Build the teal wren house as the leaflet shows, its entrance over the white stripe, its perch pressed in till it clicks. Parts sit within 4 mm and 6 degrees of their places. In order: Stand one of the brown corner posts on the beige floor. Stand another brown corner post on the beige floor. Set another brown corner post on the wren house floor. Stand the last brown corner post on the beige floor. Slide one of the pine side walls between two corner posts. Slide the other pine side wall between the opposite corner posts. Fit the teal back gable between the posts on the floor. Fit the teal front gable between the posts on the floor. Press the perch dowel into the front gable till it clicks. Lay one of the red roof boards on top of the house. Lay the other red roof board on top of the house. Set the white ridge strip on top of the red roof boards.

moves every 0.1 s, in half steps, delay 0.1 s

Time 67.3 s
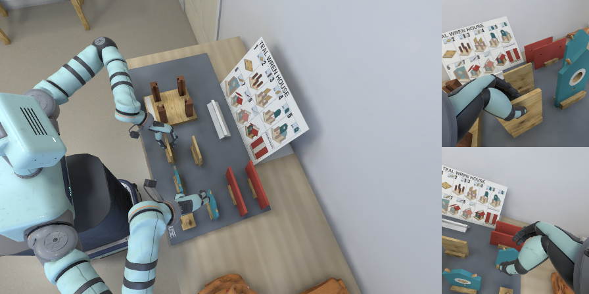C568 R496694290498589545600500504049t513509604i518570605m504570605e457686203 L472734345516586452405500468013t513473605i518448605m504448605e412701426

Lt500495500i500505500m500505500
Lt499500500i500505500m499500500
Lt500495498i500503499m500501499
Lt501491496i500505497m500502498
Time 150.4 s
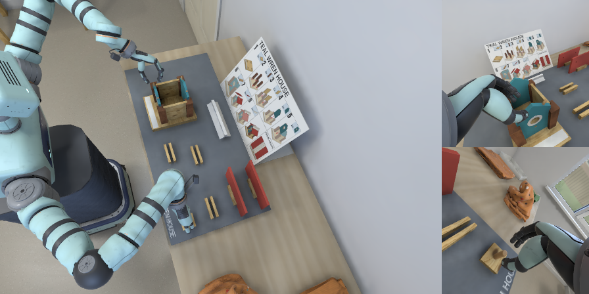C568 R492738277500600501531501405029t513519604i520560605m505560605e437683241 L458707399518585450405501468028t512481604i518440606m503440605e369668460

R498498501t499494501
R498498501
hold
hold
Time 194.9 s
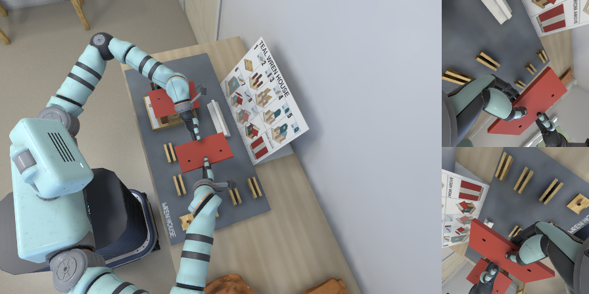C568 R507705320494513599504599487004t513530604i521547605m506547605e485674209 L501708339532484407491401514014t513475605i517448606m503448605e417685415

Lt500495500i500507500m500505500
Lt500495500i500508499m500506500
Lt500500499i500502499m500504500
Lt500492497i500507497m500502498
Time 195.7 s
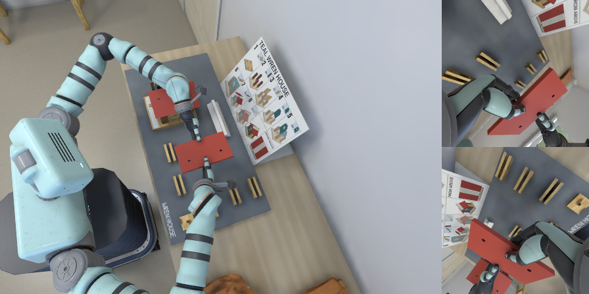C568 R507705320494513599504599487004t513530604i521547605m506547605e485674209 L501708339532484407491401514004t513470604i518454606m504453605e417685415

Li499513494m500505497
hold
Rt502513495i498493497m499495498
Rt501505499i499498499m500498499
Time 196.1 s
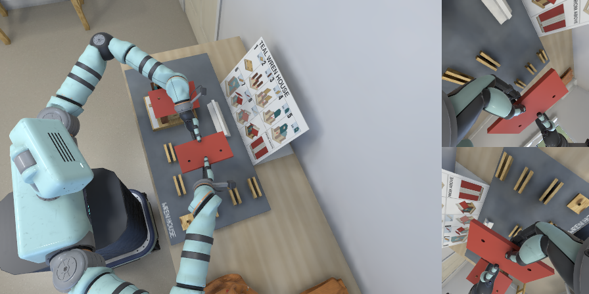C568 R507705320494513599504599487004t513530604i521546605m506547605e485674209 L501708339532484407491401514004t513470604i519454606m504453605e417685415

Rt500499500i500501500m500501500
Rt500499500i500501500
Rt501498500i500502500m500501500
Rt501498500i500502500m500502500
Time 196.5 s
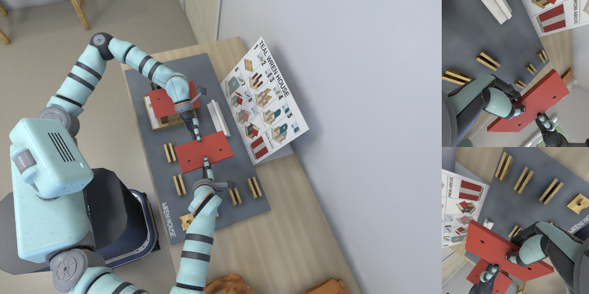C568 R507705320494513599504599487008t512529605i520548606m506549605e485674209 L501708339532484407491401514004t513470604i519455606m504453605e417685415

Rt501494500i500507500m500506500
Rt500495500i500507500m500507500
hold
Rm499502500
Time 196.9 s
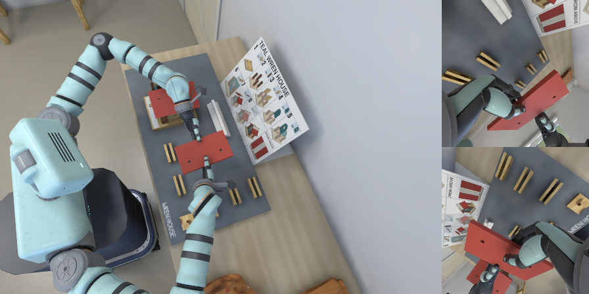C568 R507705320494513599504599487019t513524605i520555606m506555605e485674209 L501708339532484407491401514004t513470604i519455606m504453605e417685415

Lt504482493m500506498
hold
hold
hold
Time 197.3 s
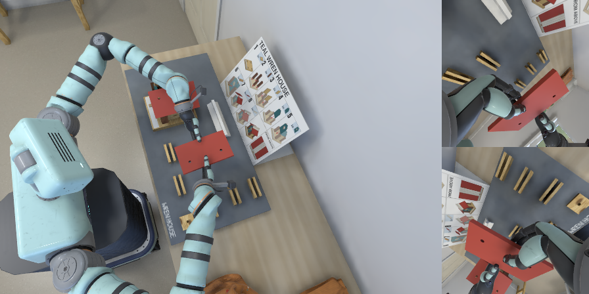C568 R507705320494513599504599487021t513523605i520556606m505557605e485674209 L501708339532484407491401514004t513471604i519455606m503453605e417685415

hold
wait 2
R499496496t499498500i500502500m500502500 L496496501
R499494481 L493488514497500499500
R500492461499500498500t500498500 L486480529495500498500
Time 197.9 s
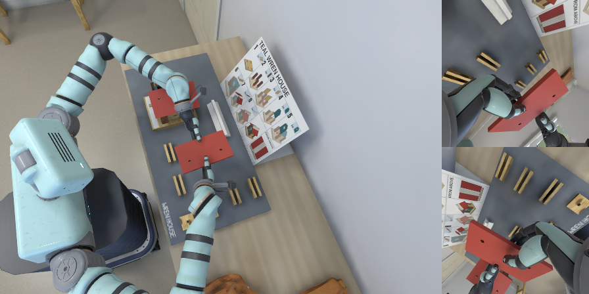C568 R507705319494513599504599487023t513522605i520557606m505557605e485674209 L501708339532484407491401514004t513471604i519455606m503453605e417685415

R499488449495496493500t500497500i500503500m500502500 L476468548493500498500
R502486445492490486500 L469460562492500497500
R503486454489484478500e481488480 L465456574490502496500
R503486464486482475500e487488490 L463458581488502498500
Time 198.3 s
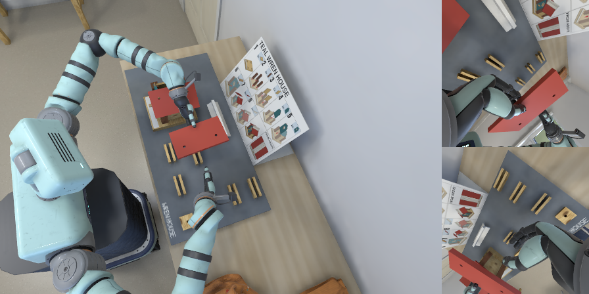C568 R508704308490518598513598484028t513519605i520560606m505560605e481674201 L496701351532478408489402519004t514471604i519455606m503453605e409685419

R503486471485482474500e491490495 L463466586487502499500
R504490473485482474500 L462474588486502497500
R503488475484482472500 L461482591488502496500
R501488476484482472500 L459488592488500496500
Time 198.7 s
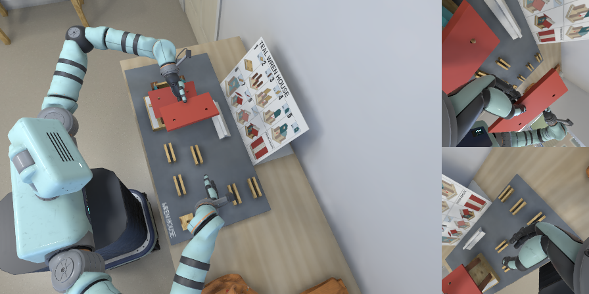C568 R509702301482531593535591477029t513519605i520560606m505560605e478671198 L487695371531469410488405528004t514471604i519455606m503453605e396686422

R501488476485482474500 L459494592488500496500
R501488476485482474500 L458496590488502496500
R503488475485482474500 L460498589488502496500
R502488473485482474500 L461500591488502496500
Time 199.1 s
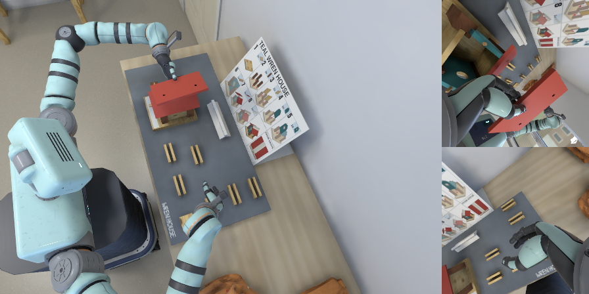C568 R510700296477546586557578473029t513519605i520560606m505560605e475670197 L478694391530461413485408537004t514471604i519455606m503453605e388687423

R501488476485482474500 L460508589488502496500e503506501
R501488476485482474500 L461520586486502497500
R501488476485482474500 L466538578485502495500
R501488476485482474500 L470558566485502495500
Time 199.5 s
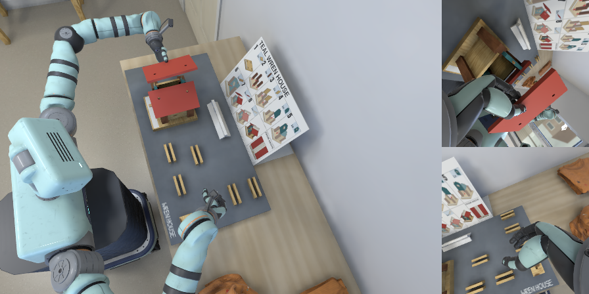C568 R510698290477560576575561475029t513519605i520560606m505560605e473668195 L470697411529452417484412545004t514471604i519455606m503453605e386689423

R500490474485482474500 L476574548488500496500
R499488475487482473500 L485580532490500497500
R499488475487482473500 L491570514493502498500
R500488474485482474500 L497554497495502498500
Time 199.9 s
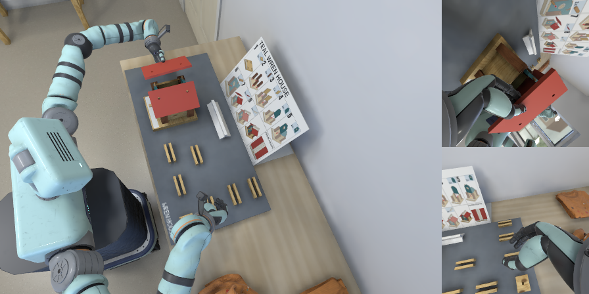C568 R511697285481572566589542481029t513519605i520560606m505560605e470668192 L465714422527444422482417553004t514471604i519455606m503454605e390697425

R500490474485482474500 L501538487497500499500
R500490472485482474500 L502526484
R500488472485482474500 L501510487
R500488472488482475500
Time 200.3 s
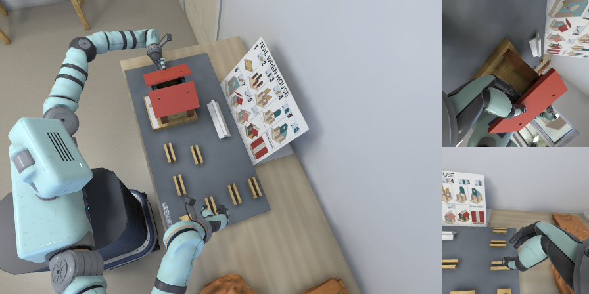C568 R512696280487582556597523489029t513519605i520560606m505560605e467668188 L466722420526442423481418554004t514471604i519455606m503454605e392702425

R499490475489484477500
R500490478489488478500
R500492485492490486500
R500494489494492491500
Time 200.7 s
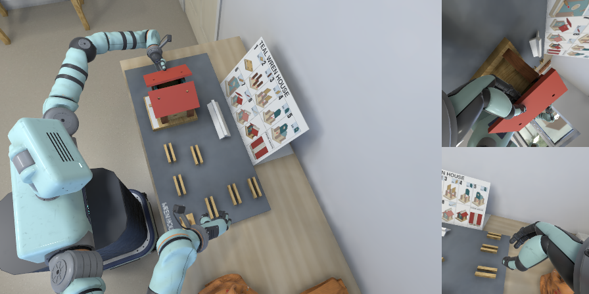C568 R512694274497588547600503501029t513519605i520560606m505560605e463670185 L466722420526443422481418554004t514471604i519455606m503454605e392702425

R499496492
R499498496499500498500
hold
hold
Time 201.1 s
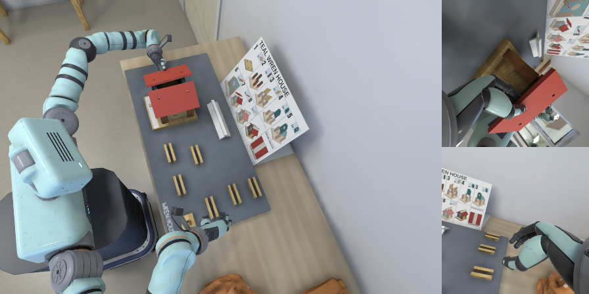C568 R513694273499589545600500503029t513519605i520560606m505560605e463671184 L466722420526443422481418554004t514471604i519455606m503454605e392702425

hold
L499498496494502500500
L498500494489504500500t504481492i497513494
L497500493489504500500
L497498493491504499500
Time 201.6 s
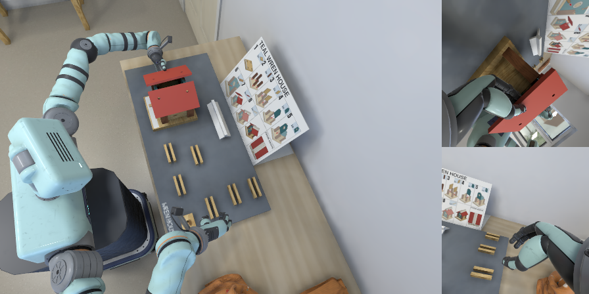C568 R513694273499589545600500503029t513519605i520560606m505560605e463671184 L466722420525440424482420558004t514471604i519455606m503454605e393704425

L499500492i500513495
L501504491
L501506491
L499506492t501482493i499515494
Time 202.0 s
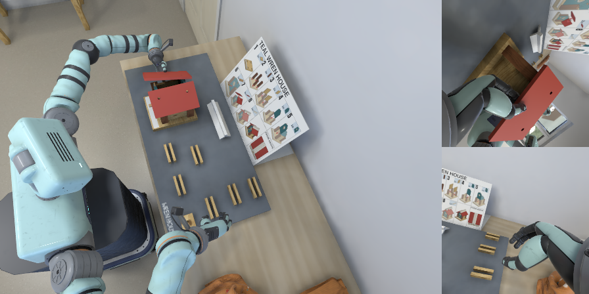C568 R513694273499589545600500503029t513519605i520560606m505560605e463671184 L466723418524436427483423561003t515469604i517453606m503454605e394705425

hold
hold
hold
hold
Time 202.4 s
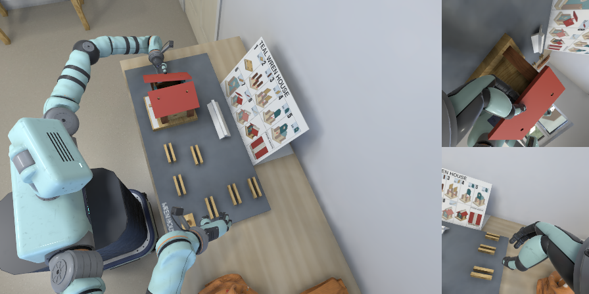C568 R513694273499589545600500503029t513519605i520560606m505560605e463671184 L466725418524436427483423561003t514470604i517453606m503454605e394705425

hold
L498490501
L496484506501498497500
L496484506507496495500
L497486503510492494500t501482493e494484500
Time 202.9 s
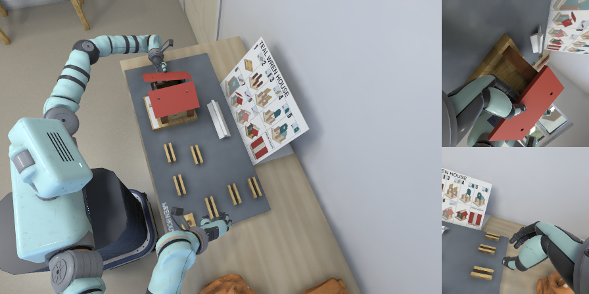C568 R513694273499589545600500503029t513519605i520560606m505560605e463671184 L466724418524437426483423561003t514470604i517453606m503454605e393705425

L498488501512490493500e492482501
L497490499512490491500e490488502
L497492499508492493500e494490500
L497494499507496495500e500494500
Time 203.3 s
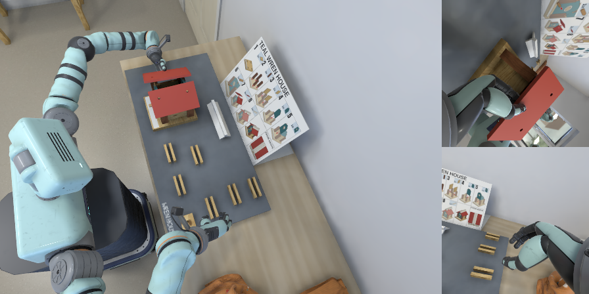C568 R513694273499589545600500503029t513519605i520560606m505560605e463671184 L466722419525442423474419553003t514470604i517453606m503454605e390701425

hold
hold
Lt500482493
hold
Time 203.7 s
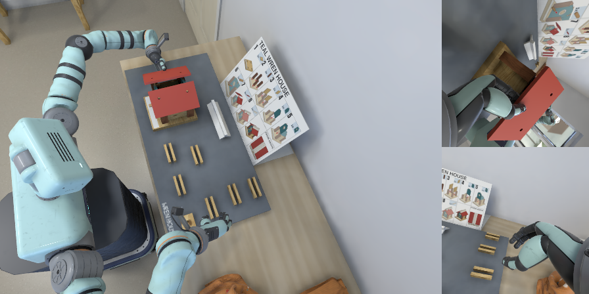C568 R513694273499589545600500503029t513519605i520560606m505560605e463671184 L466722420526444422471418550003t514470604i517453606m503454605e390700425

hold
hold
hold
hold
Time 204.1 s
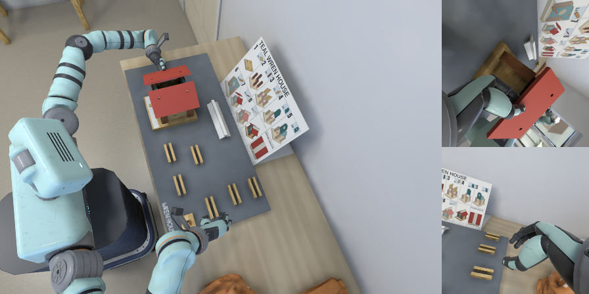C568 R513694273499589545600500503029t513519605i520560606m505560605e463671184 L466722420526444422472418550003t513470604i517454606m503454605e390700425

hold
hold
L499496496
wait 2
L499498496497498503500
L500502496494498507500
L500504494
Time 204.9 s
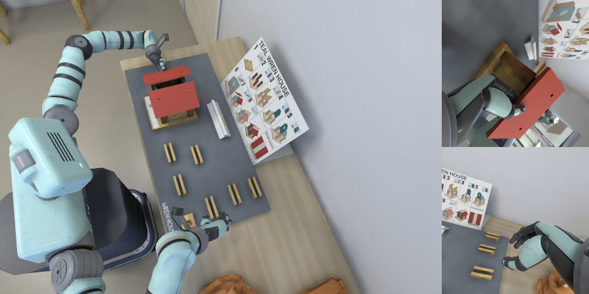C568 R513694273499589545600500503029t513519605i520560606m505560605e463671184 L466722419527443423473418551003t513470604i517454606m503454605e389700425

L501506491
L501506491
L499504492
L500500494
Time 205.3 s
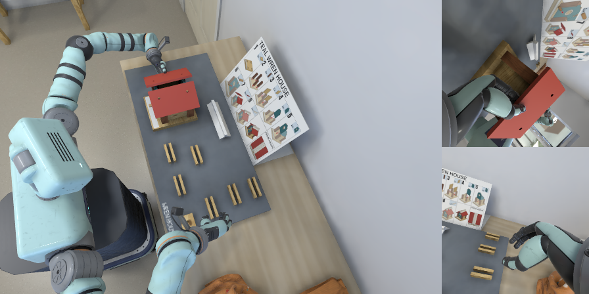C568 R513694273499589545600500503029t513519605i520560606m505560605e463671184 L466724418528442423474419552003t513470604i517454606m503454605e390701425

hold
hold
hold
Lt500482493i500514494
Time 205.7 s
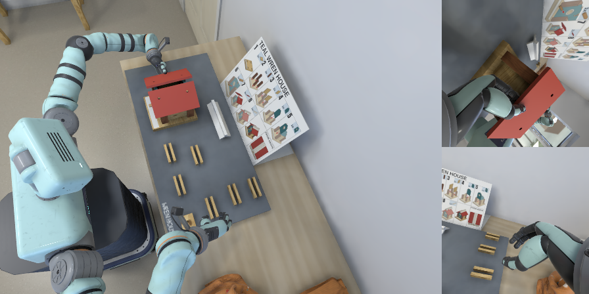C568 R513694273499589545600500503029t513519605i520560606m505560605e463671184 L466724418528442423474419552003t513470604i517454606m503454605e390701425

hold
hold
L498500494498500501500
L499504492
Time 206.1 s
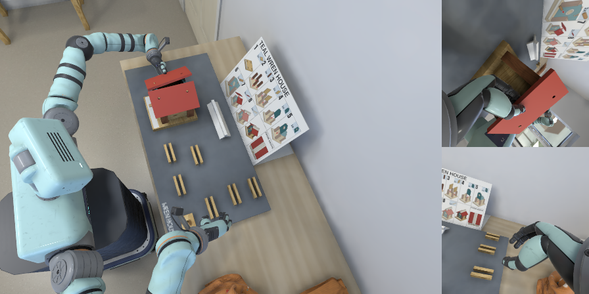C568 R513694273499589545600500503029t513519605i520560606m505560605e463671184 L466724418528442423474419552004t512470604i518454606m503453605e390701425

L501506491
L500506494
hold
L499498496
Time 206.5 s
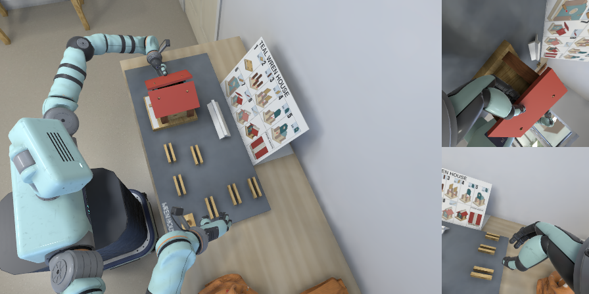C568 R513694273499589545600500503029t513519605i520560606m505560605e463671184 L467726417528442424474419552004t513470604i518454606m503454605e390702425

hold
hold
L499498496501504502500
L499498496503506503500
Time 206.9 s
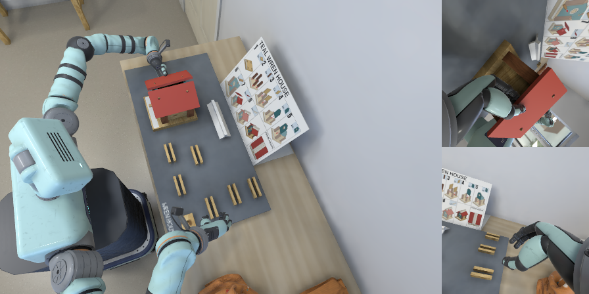C568 R513694273499589545600500503029t513519605i520560606m505560605e463671184 L467726417528442424474419552003t513470604i518454606m503454605e390702425

L499498498503504503500
L499496498503502501500
hold
hold
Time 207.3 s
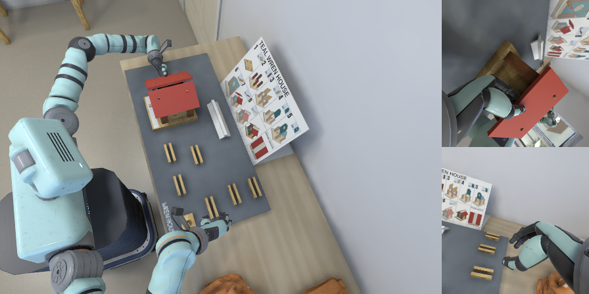C568 R513694273499589545600500503029t513519605i520560606m505560605e463671184 L467727416527444422478417552003t513470604i518454606m503454605e391702425

hold
Lt500491497i499507498m500502499
Lt500499500i500501500m500501500
Lt500501500i500499500m500499500
Lt500502500i500499500m500498500
Li500498499m500498499
Lt500502500i500497500m500497500
Lt500504499i500494499m500495500
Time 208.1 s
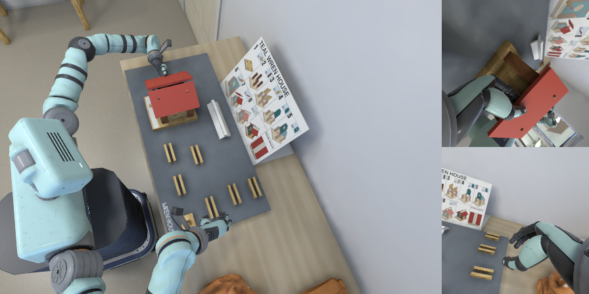C568 R513694273499589545600500503029t513519605i520560606m505560605e463671184 L467727416527444422477417552008t513473605i518452606m503452605e391702425

Lt500503500
Lt500501500
Lt500499500i500499500
hold
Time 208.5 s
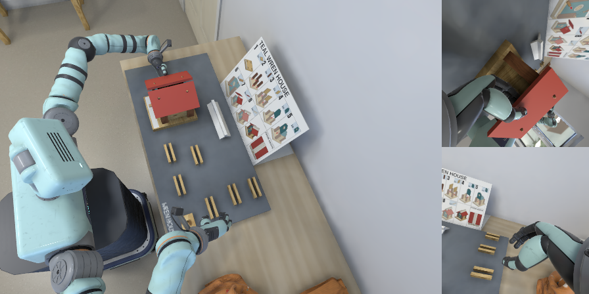C568 R513694273499589545600500503029t513519605i520560606m505560605e463671184 L467727416527444422477417552015t513475604i518447605m503447605e391702425

Lt500499500
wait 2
L493508514t500502500i500498500m500498500
L483516528t500503500i500497500m500497500
L460504535
L444480533t500503500i500498500m500497500
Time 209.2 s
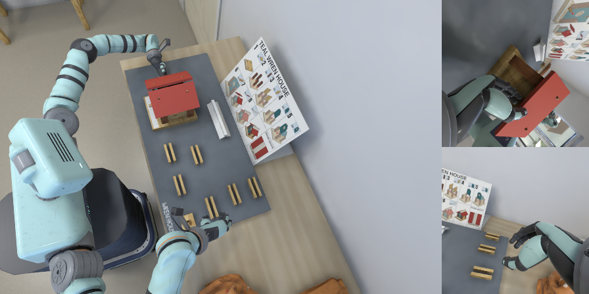C568 R513694273499589545600500503029t513519605i520560606m505560605e463671184 L464729421527444422478417552019t513477604i518445605m503445605e392704425

L458440519500502500500i500498500
L484404504t500502500i500498500m500498500
L503392492504502499500t500503500i500497500m500497500
L514394486509504496500
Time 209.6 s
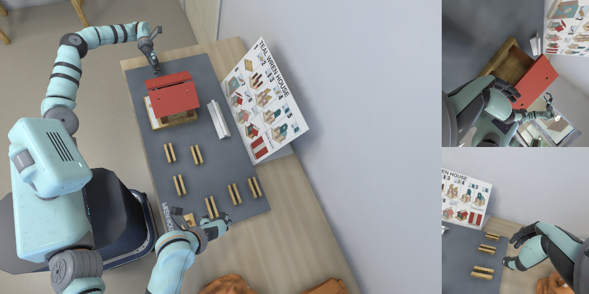C568 R512694273499589545600500503029t513519605i520560606m505560605e463671184 L457714425526444421478417551024t512479604i518442605m503442605e386698425

L525410477517510493500t500503500i500497500m500497500
L537432468526514490500t500503500
L542454464530514488500e545486493
L541472462532514487500e550488495
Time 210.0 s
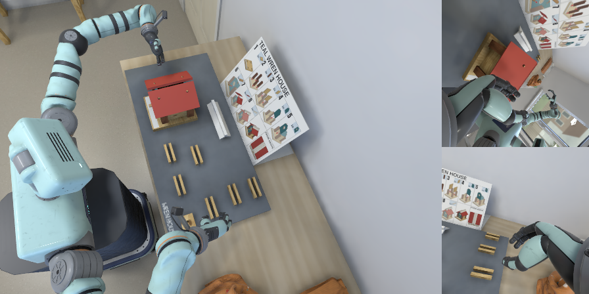C568 R513694273499589545600500503029t513519605i520560606m505560605e463671184 L464698419517457411477411539031t512482604i518439605m503439605e388692424

L540482460531514486500e548490492
L538488461531516486500
L539492463532516487500
L539492463532514487500
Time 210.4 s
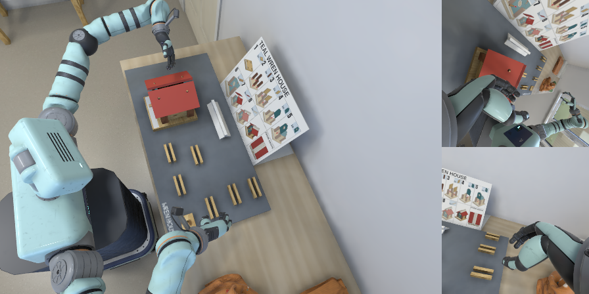C568 R513694273499589545600500503029t513519605i520560606m505560605e463671184 L473696411502478402471406520032t512483604i518439605m503439605e398690422

L539492463530514488500
L537492464530514488500
L537492462532514487500
L538492461532514487500
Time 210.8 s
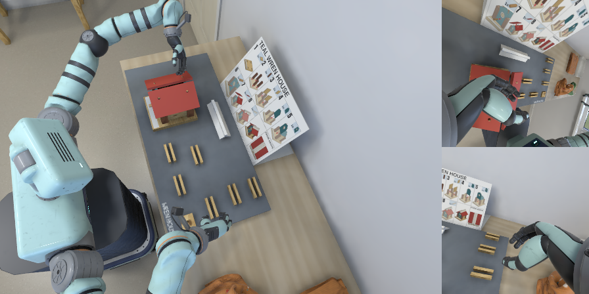C568 R513694273499589545600500503029t513519605i520560606m505560605e463671184 L482696403490502401464407502032t512483604i518439605m503439605e408687419

L538494461532516487500
L537494462532516487500
L537496462531514486500
L537500464531514486500
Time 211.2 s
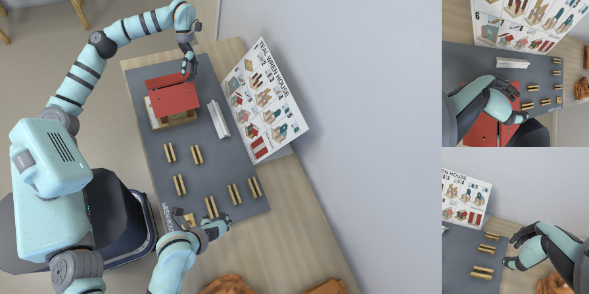C568 R513694273499589545600500503029t513519605i520560606m505560605e463671184 L491696395479528406455412484032t512483604i518439605m503439605e417682414

L534504467532514487500
L533510470532514487500
L532514472532514487500
L529518476532516487500
